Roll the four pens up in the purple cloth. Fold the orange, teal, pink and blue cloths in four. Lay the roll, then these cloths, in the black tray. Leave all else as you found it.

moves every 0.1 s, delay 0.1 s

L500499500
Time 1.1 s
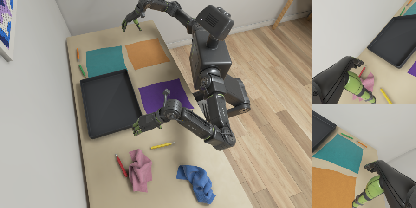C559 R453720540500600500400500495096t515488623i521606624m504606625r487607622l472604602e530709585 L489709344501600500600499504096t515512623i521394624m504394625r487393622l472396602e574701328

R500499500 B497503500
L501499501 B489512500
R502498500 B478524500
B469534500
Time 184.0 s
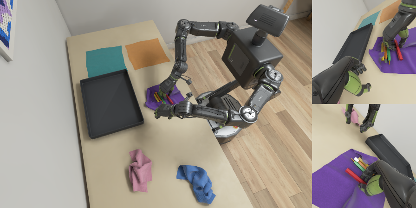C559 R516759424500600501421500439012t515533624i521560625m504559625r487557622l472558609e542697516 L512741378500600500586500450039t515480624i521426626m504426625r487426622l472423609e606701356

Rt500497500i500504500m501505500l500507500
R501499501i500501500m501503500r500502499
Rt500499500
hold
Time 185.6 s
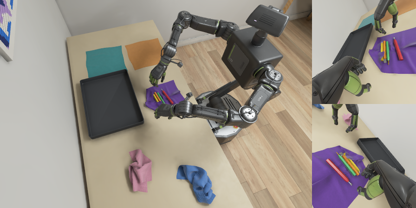C559 R499744443501600500434501425035t515522624i521572626m504572625r487573621l473575609e543694534 L512741378500600500586500450039t515480624i521426626m504426625r487426622l472423609e606702356

R474494530500491501500t500498500i500502500m500502500r500502500l500502500
R480495523500493501500
R488497514500496500500i500501500
R495498506500498500500
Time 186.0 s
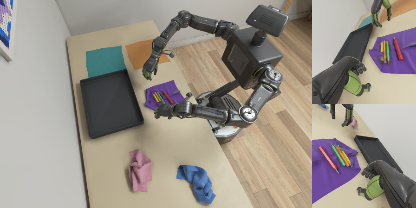C559 R491743453500600500441500419039t515520624i521574626m504574625r487575621l473576609e544697539 L512741379500600500586500450039t515480624i521426626m504426625r487426622l472423609e606702356

hold
hold
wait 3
R501499499
hold
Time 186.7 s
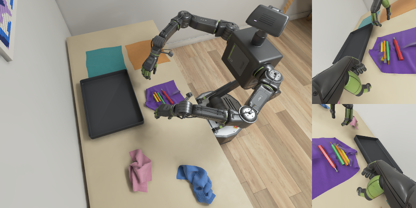C559 R490742454500600500442500418039t515520624i521574626m504574625r487575621l473576609e544697539 L512741378500600500586500450039t515480624i521426626m504426625r487426622l472423609e606702356

hold
hold
L500498505500496500500
L499499510500492500500
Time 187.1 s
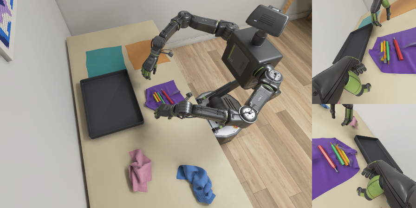C559 R490743453500600500442500418039t515520624i521574626m504574625r487575621l473576609e544697539 L512741379500600500588500452039t515480624i521426626m504426625r487426622l472423609e606701356

L499499516500488500500
L498499520500485500500
L498500523500484500500
L497501523500483500500i500501500l500501500
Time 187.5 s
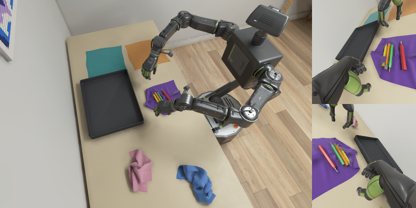C559 R490742453500600500442500418039t515520624i521574626m504574625r487575621l473576609e544697539 L511741386500600500595500468039t515480624i521426626m504426625r487426622l472423609e606700356

L497502523500483500500
L497502525500483500500
L497504526500483500500e488491513
L496505527501483500500t500499500m500501500r500501500e484491517
